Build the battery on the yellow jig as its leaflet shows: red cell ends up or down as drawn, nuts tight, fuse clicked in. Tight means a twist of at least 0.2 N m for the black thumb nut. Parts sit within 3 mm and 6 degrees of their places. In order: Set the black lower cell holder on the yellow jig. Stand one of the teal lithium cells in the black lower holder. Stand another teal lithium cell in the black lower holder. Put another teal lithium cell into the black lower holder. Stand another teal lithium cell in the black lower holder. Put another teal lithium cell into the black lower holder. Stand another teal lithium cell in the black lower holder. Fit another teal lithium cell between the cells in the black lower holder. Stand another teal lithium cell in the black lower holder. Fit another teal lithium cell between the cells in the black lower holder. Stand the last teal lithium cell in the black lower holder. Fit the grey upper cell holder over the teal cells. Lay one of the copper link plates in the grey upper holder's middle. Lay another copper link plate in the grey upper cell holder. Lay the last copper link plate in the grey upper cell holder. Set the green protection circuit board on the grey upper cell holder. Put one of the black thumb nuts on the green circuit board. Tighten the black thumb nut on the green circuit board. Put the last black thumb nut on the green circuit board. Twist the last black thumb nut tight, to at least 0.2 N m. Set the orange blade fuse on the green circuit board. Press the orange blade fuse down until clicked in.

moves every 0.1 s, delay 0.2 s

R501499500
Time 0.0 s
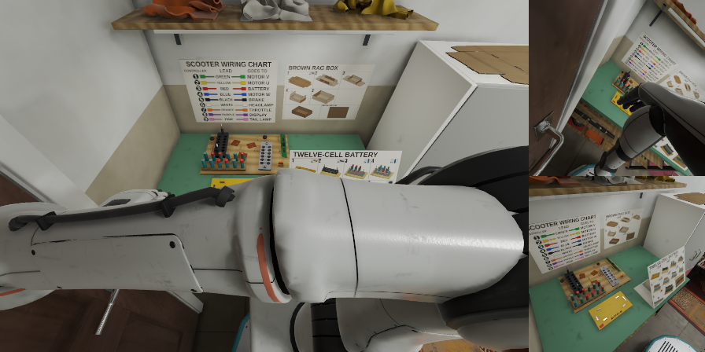C549 R432617303500600500495500600136t521485675i530648677m506649678r482650673l460647646e540531260

hold
Ri501500500m501500500r500485502l500497502
Ri503500500m502500500r501441491l502469509
Rm503500500r502417458l509424494
Ri502501500r503433425l510415454
Rr502471437l506449436
Rl501488453
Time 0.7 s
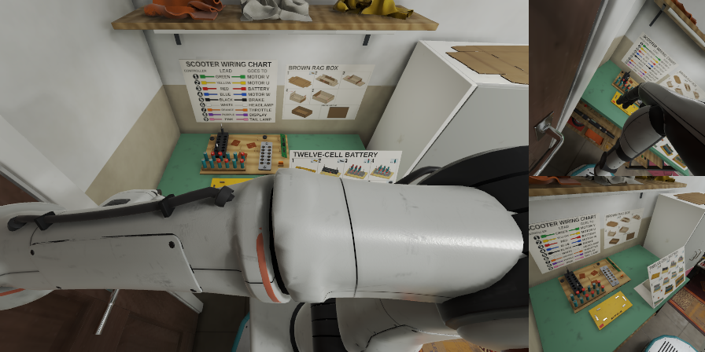C549 R432617303500600500495500600136t521485675i533649677m509649678r484561627l468567636e540531260

Rr501500493l500502483
Ri501499500r501500497l501502492
R503499505500499500500t500506502i501494501m500494500l501501495
R507497512500498500500t500511501i500489500m500488500
R512495523500496501500t500511501m500488500
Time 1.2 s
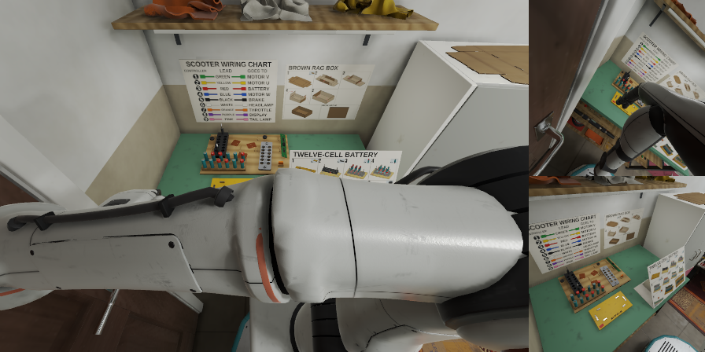C549 R432617303500600500494500600136t521485676i534641679m509648678r486557594l470556585e540531260

R517492535500493501500t500511500i500496498m500488500
R522491543500491500500t500511500i500494499m500488500
R523489546500491500500t500512500i500489500m500488500
R523489547501491500500t500511500i500488500m500488500
R523489548501491501500t500511500i500488500m500488500
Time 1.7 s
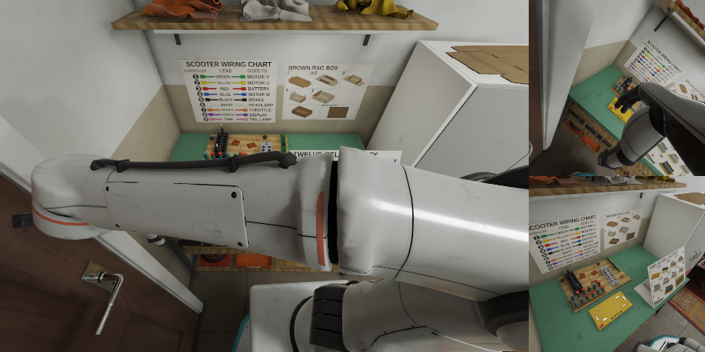C549 R441613322500600499481501598100t522505677i533628678m509626678r486557594l470556585e549532257

R524490548501491501500t500510500i500489500m500495500
R525489549502491501500t500508500i500495500m500495500
R524488548502491501500t500502500i500497500
R523488548502491500500t500498500m500499500
R523489549502491500500t500506499i500495499m500496499r499501498l500500498
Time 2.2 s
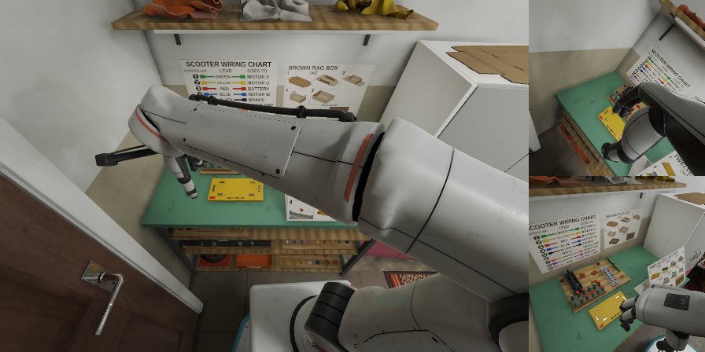C549 R453608348500600498464501593074t522519677i533615678m509614678r486557594l470556585e548532252

R524490549501491501500t500502500i500499500m500499500r499501500l501500500
R524489550501491501500t500506500i500497500m500496500r500500499l500500499
R524489548502491500500t500498500i500502500m500501500r500500501l500500501
R523489548502491500500
R524489549501491501500
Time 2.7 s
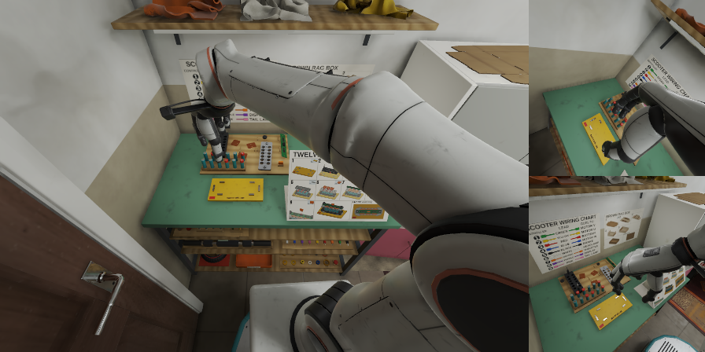C549 R466602374500600499448501585067t522523677i533611678m509611678r486557593l470556584e539531259

R523490549501491501500
R523490547501491501500
R523489546501491500500
R522490544501491500500
R517492535501493500500
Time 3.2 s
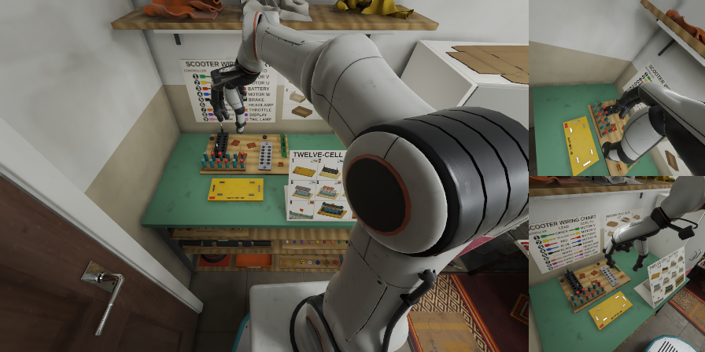C549 R478597400500600499433501574072t522520676i533613678m509613678r486557594l469556585e533533280

R512495524501496501500
R507496512501498500500
R504498504
R501499499501500500500
hold
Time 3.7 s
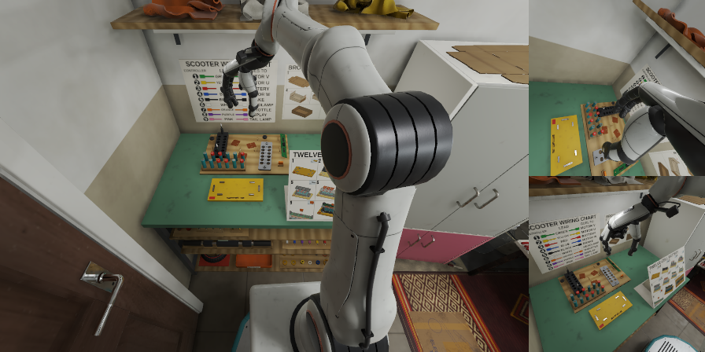C549 R484595412500600499427501569072t522520676i533613678m509613678r486557594l469556585e532537292

R501499499
R501500499
R501505499e500507500
R501512499e500514500
R501519499e500519500
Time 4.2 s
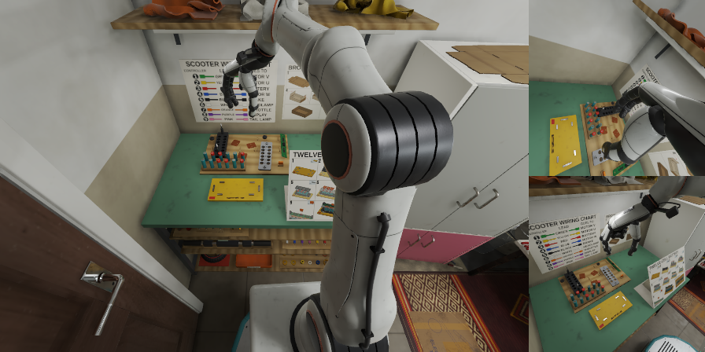C549 R484595412500600500427500569072t522520676i533613678m509613678r486557594l469556585e533537292

R501523498e500520500
R501525498e500521500
R501521499e500521500
R501519499e500521500
R501521498e500521500
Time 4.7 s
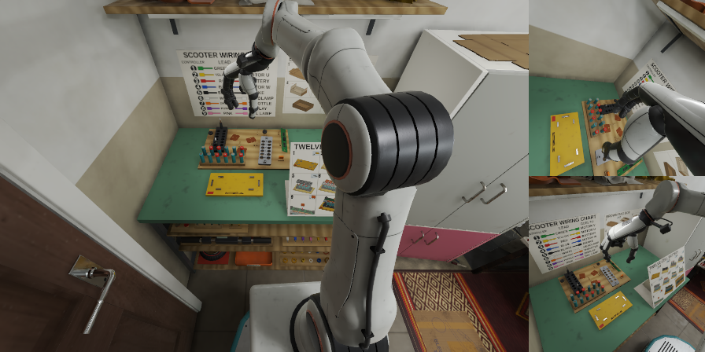C549 R484597412500600500427500569072t522520676i533613678m509613678r486557594l469556585e533537291

R500519498e500520500
R500518499e500520500
R501518499e500520500
R501519499e500520500
R501518499e500520500
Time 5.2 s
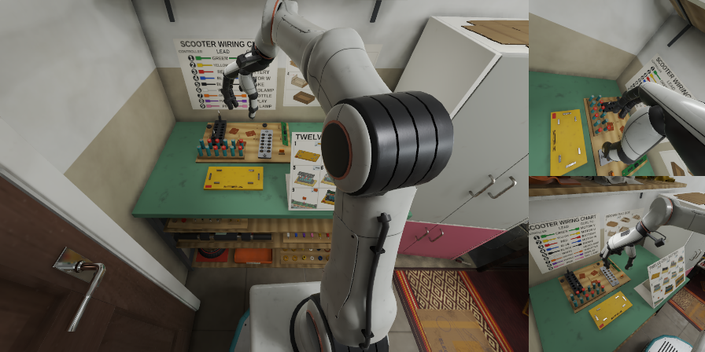C549 R484597412500600500427500569072t522520676i533613678m509613678r486557594l469556585e533537291

R501519499e500520500
R501519498e500520500
R501517498e500520500
R501513499e500521500
R501507499e500515501
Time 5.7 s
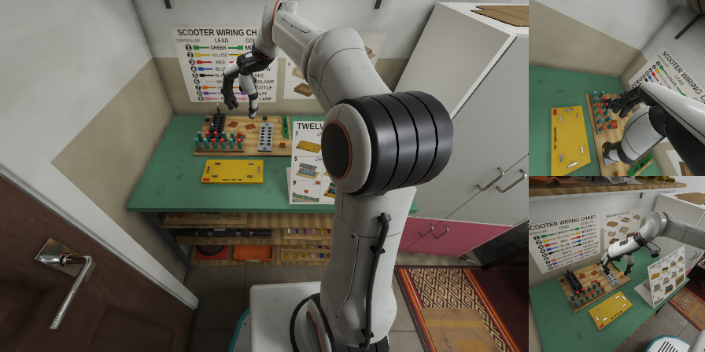C549 R484596412500600500427500569072t522520676i533613678m509613678r486557594l469556585e533537291

hold
hold
hold
hold
hold
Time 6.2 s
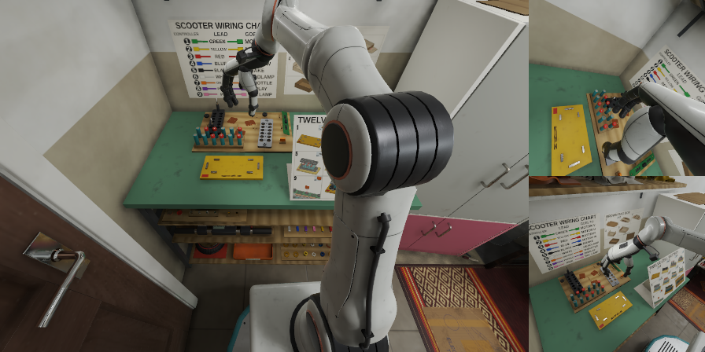C549 R484595412500600500427500569072t522520676i533613678m509613678r486557594l469556585e533537292

B501502500
B506510500
B512522500
B519534500
B524543500
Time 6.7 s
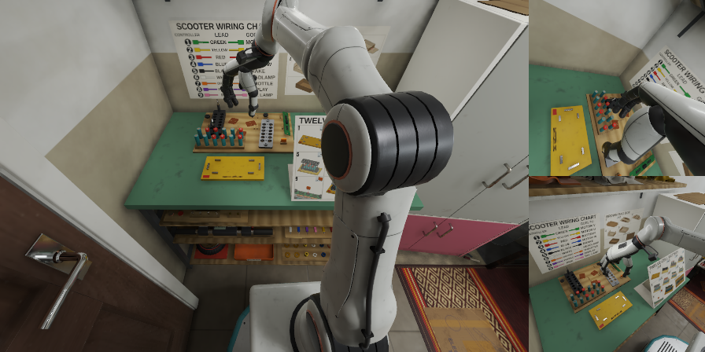C549 R483594412500600500427500569072t522520676i533613678m509613678r486557594l469556585e532537292

R499500500 B528549500
B529552499
B530553499
B528550500
B525545500
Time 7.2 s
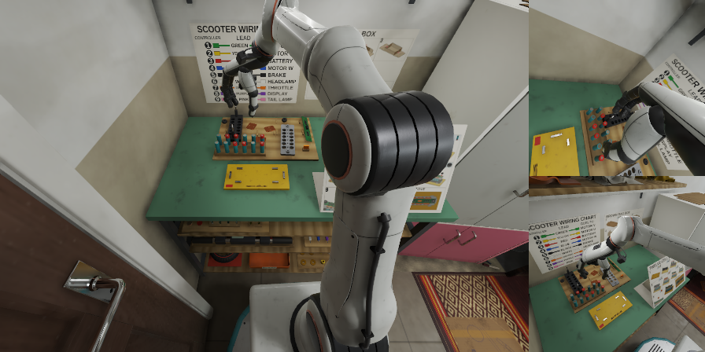C549 R484595412500600500427500569072t522520676i533613678m509613678r486557594l469556585e533537292

B521539500
B516529500
B510517500
hold
hold
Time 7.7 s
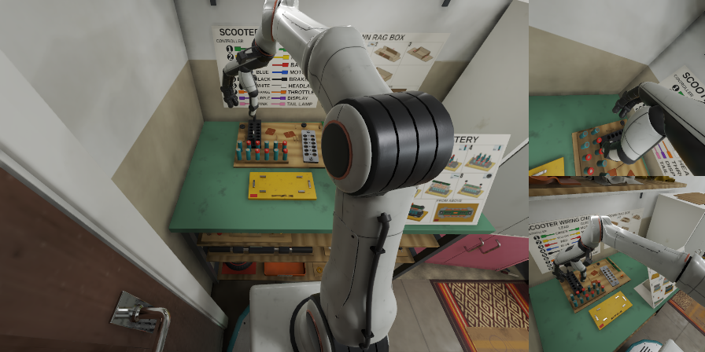C549 R484595412501600500427501569072t522520676i533613678m509613678r486557594l469556585e533537291

hold
hold
R501505505501497500500
R504512511503494499500
R505524519505489498500
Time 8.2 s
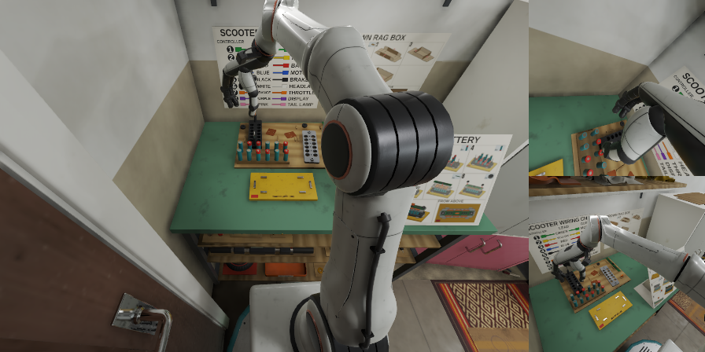C549 R484595413500600501426500567072t522520676i533613678m509613678r486557594l469556585e533537293

R506532525507485498500
R508538531508483498500
R509539533509482497500
R508540533509481497500
R508540533509481498500
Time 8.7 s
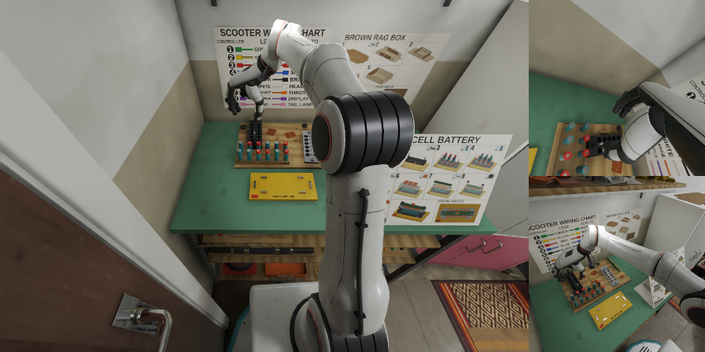C549 R487613428504599513410498544072t522520676i533613678m509613678r486557594l469556585e532545307

R509541533509481498500
R509540533509482498500
R508538531509483498500
R507535527508485498500
R506525518506490499500
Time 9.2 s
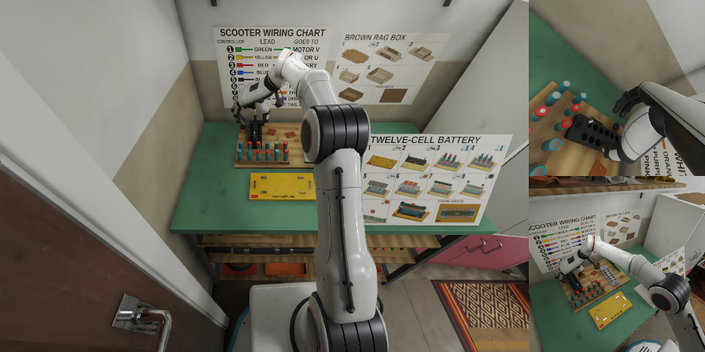C549 R491635446502596529400499510072t522520676i533613678m509613678r486557594l469556585e533562327

R504515510504494499500
R501506504
hold
hold
R501499499
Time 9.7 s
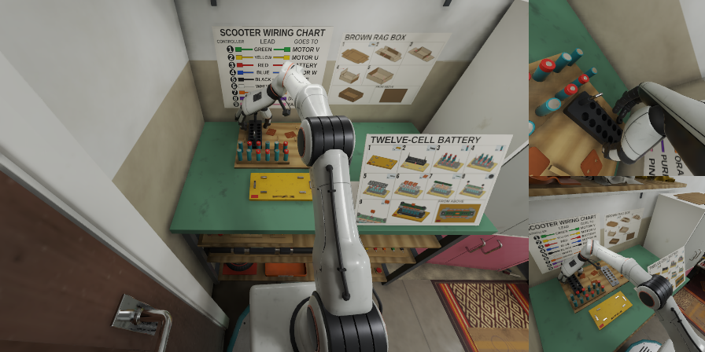C549 R493643452500594535400500499072t522520676i533613678m509613678r486557594l469556585e534570333

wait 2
R501498499
R501498498
hold
R501499499
hold
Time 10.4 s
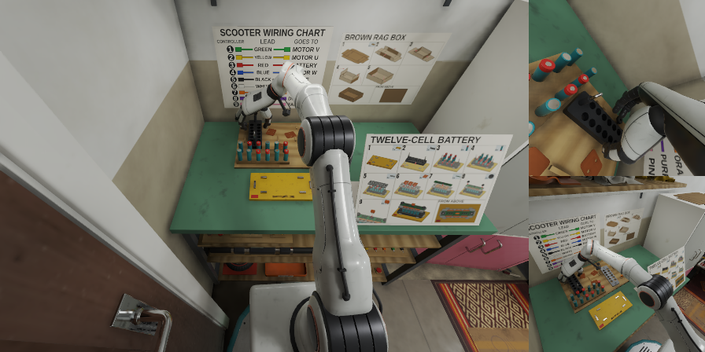C549 R493643452500594535400500499072t522520676i533613678m509613678r486557594l469556585e534569332

hold
R501501500
R501504501
R500508503
R500511504
R500512504
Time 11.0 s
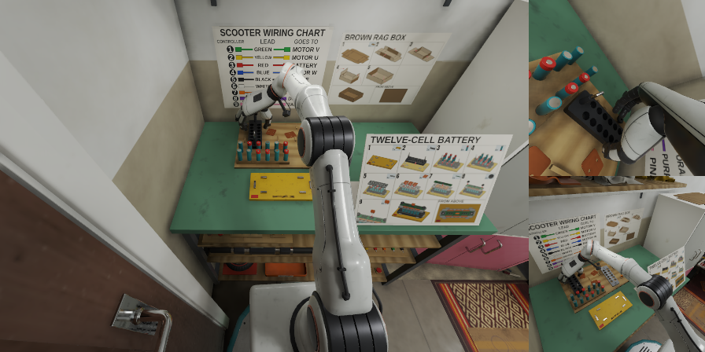C549 R493645453500594535400500499072t522520676i533613678m509613678r486557594l469556585e534571334

R501512504
R501510503
R500506502
R500502501501500500500
hold
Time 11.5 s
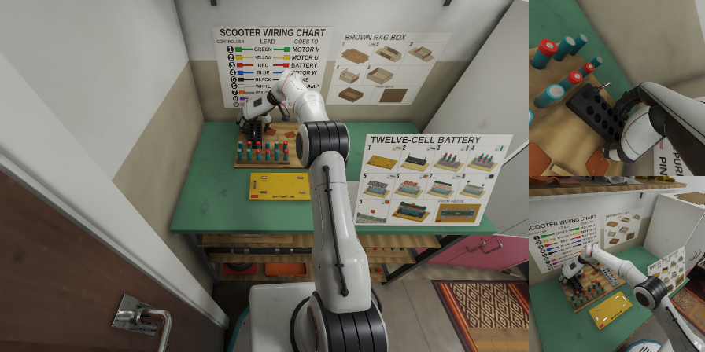C549 R493651456500594535400500499072t522520676i533613677m509613678r486557594l469556585e534575336

Ri501500501
hold
Rt500503500i500498500m500498500
Rt500505500i500495500m500496500
Rm500496500
Rt500504500m500496500
Rt500504500i500495500m500496500
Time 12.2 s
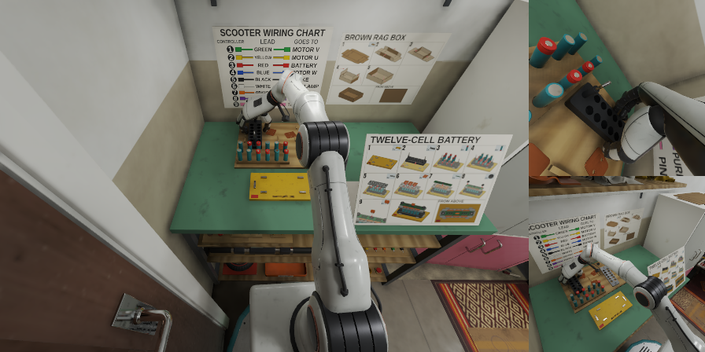C549 R493651456499594535400500499066t522523676i534611678m509610678r486557594l469556585e534575336

Rt500499500i500495500m500496500
Ri500495500m500501500
Ri500495500
Ri500495500
Ri500494500
Rt500506499i500497499m500497499
R502502499t501519497i500491498m500491498r500500496l501500497
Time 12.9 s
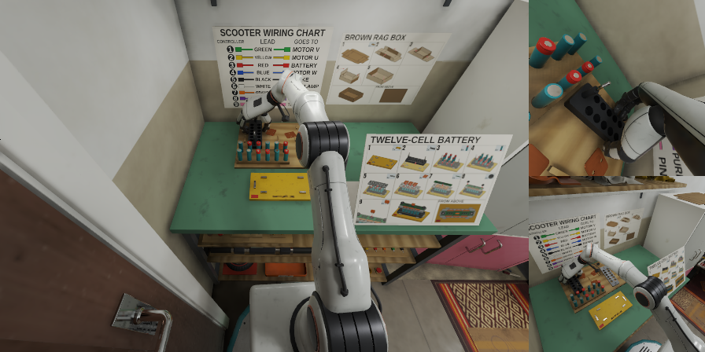C549 R492651456499594535400499499063t522523676i533607679m509609678r486557594l469556585e534575336

Rt502530494i499485497m500486497l501501496
Rt502531494i499483497m500486497r500500496
Rt502531493i499481496m500485496r500500496l501501496
R502499499i499481497m499484496r500500496
R502496499r500501496l501501497
R501487499500500499500t502531493m499485496r500501496l500501497
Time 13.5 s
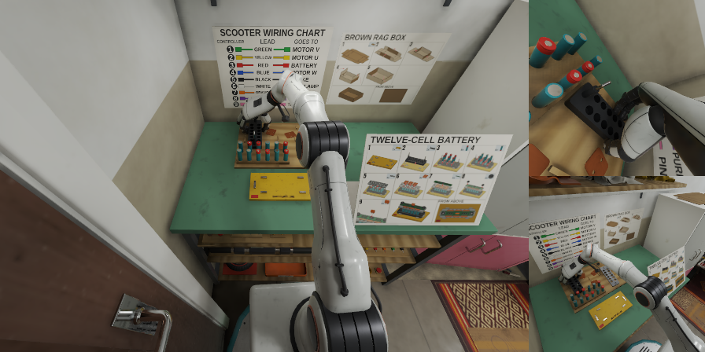C549 R493651456499594535400500499058t522527676i534606678m509606677r486557588l470557579e534575336

R500475499
R500462498t502532493r500501496l500501497
R501455497500501500500
R504458490499505500500r499501497l500501497
R507466481499510500500
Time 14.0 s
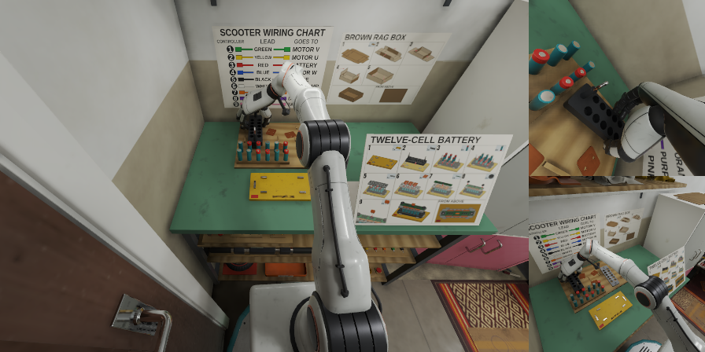C549 R493639456500594535400501499058t522526676i534605678m509606677r486558582l469559574e534572334

R510481474499514500500r499502499
R512491470498516500500
R513497467498517500500
R514498463498520500500
R516498456498523501500
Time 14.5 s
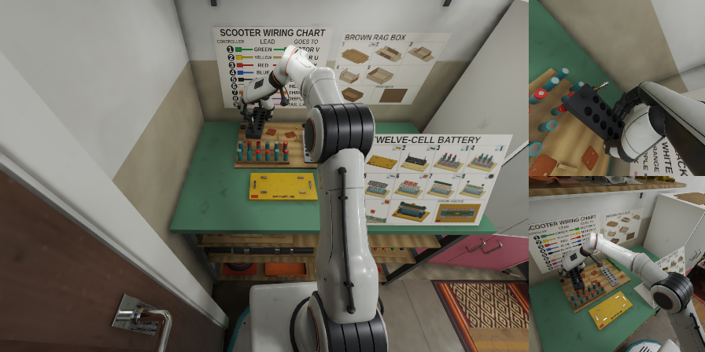C549 R498628444507594532402500522058t522526676i534605678m509606677r485560580l469559572e535551316

R518499453497525501500
R519499452497526500500
R519500453497526500500
R518499456497524500500
R517500459497522499500
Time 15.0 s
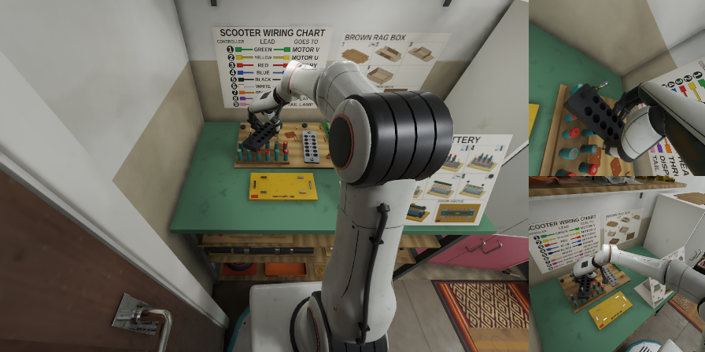C549 R507628420518596523423499563058t522526676i534605678m509606677r485560580l469559572e536535286

R516501463497521498500
R515501464497520498500
R515504466498519497500
R514508468499518496500
R513511469500518496500
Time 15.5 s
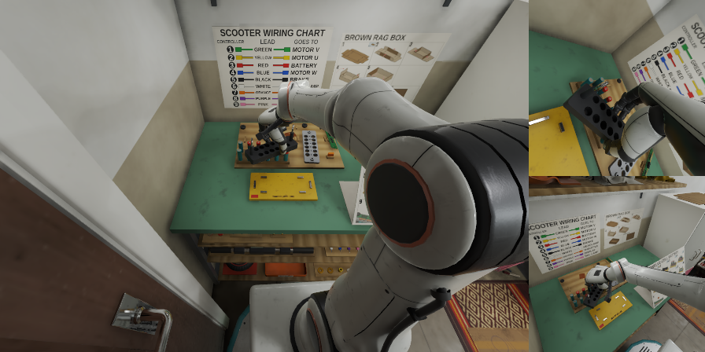C549 R516629398524596511454501589058t522526676i534605678m509606677r485560580l469559572e538531266

R513515469500518495500
R514520469500518495500
R513522472501517495500
R512522475501515496500
R509519481501511497500
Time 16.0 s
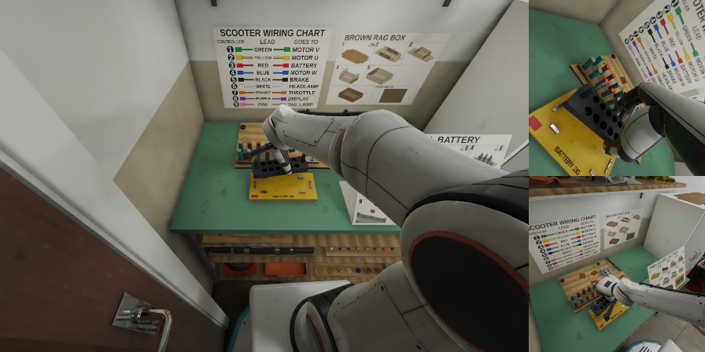C549 R523638380531595503486501599058t522526676i534605678m509606677r485560580l469559572e540531256

R505513490500506498500
R502507496499503498500
hold
hold
hold
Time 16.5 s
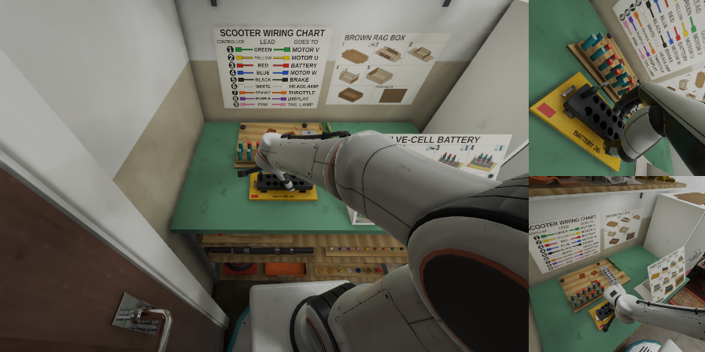C549 R526646373535594499501500600058t522526676i534605678m509606677r485560580l469559572e540531257

hold
hold
R500499501500500501500
R499500501501500502500
R498502501502500502500
R498503501502500502500t503532493i498482496r500501499
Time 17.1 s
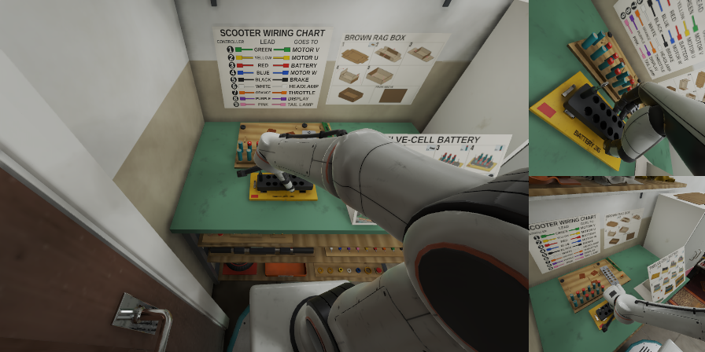C549 R526646374535594499501501600058t522526676i534605678m509606677r485560580l469559572e540531257

R498504501
R500505500
R500504499
R501502499
hold
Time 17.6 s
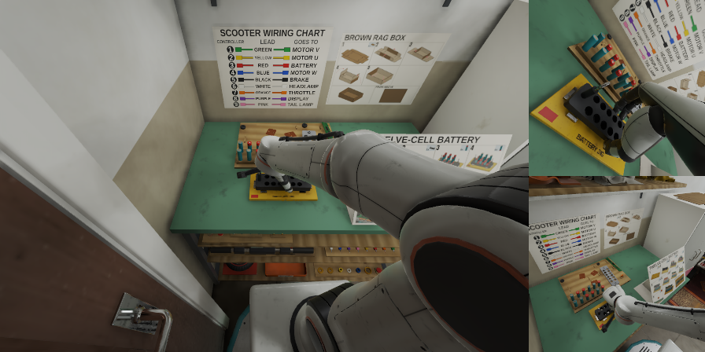C549 R525648374533594501501499600058t522526676i534605678m509606677r486561579l469559572e540531259

hold
R501499499
R500498499
R500497500500500498500
R500496500500500497500
R500499500499499497500
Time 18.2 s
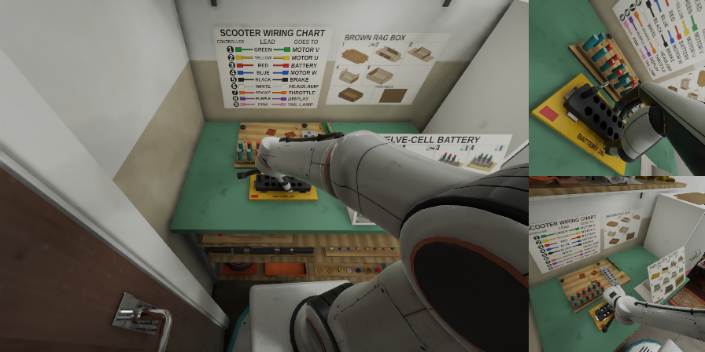C549 R525648374533594501501499600058t522526676i534605678m509606677r486561579l469559572e540531258

R500502500
R500503500500500499500
R500502499
hold
hold
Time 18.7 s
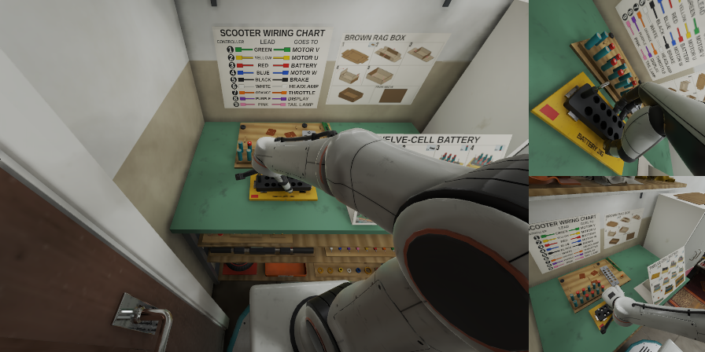C549 R525648374537593501500499600058t522526676i534605678m509605677r486561579l469559572e539531260

R501501500
R501499500
R501497499500500501500
R501495499500500502500
R500494500500500503500
R500496500
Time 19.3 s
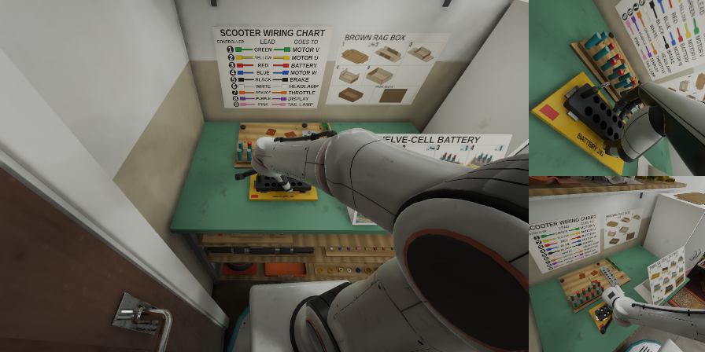C549 R525648374536593501500499600058t522526676i534605678m509605677r486561579l469559572e539531259

R501499500
R501502500
R500501500500500501500
hold
R500499499
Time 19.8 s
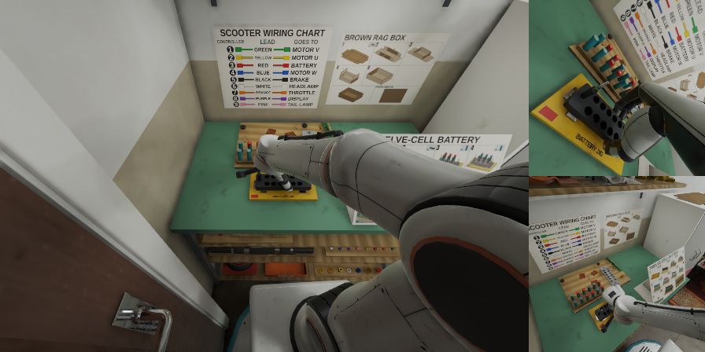C549 R525648374534594500500499600058t522526676i534605678m509605677r486561579l469559572e540531259

R501499499500501500500
R501499499
R501499499
R501499499500499500500
R502499500
